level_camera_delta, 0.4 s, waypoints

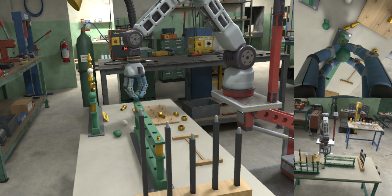R -66 304 1178, 0 100 -1, 78 0 62, 10, tips 19 -13 146, 18 13 146, -18 14 147, -18 -13 147. Base. Camera 505, -1 26 96, 100 5 0

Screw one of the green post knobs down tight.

R500498500500500500504t500497499i500502499m500501500r500497499 B500500500
